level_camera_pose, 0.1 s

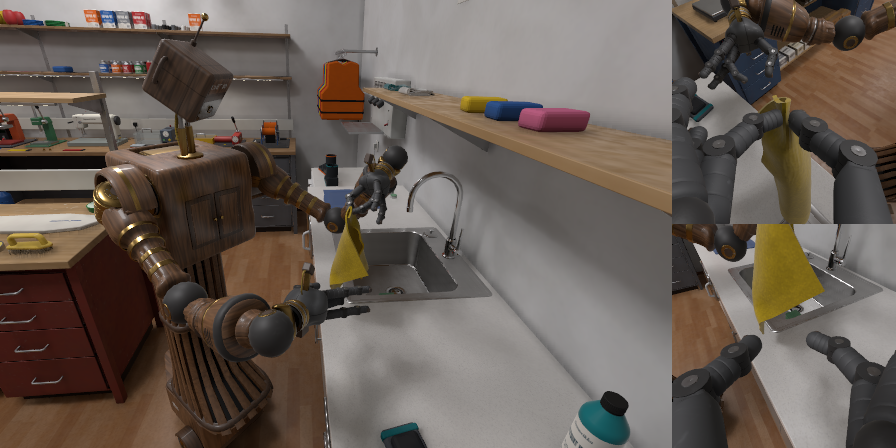R -12 472 640, 38 26 89, 93 -6 -37, 38, tips 0 -29 145, 23 101 131, 0 27 147, -23 101 131. L 57 351 839, -55 43 -72, -74 14 65, 1, tips 0 12 145, 23 -78 145, 0 -7 146, -23 -77 145. Camera 1609, 1 43 90, 100 -2 0
R497618410538526589593494463038t500500500i500500500m500500500r500500500 L514588460445543428426514565001t500500500i500500500m500500500r500500500

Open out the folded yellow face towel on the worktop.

Ri500502499r500502498 L514588460445543428426514565000t500488494m500518491
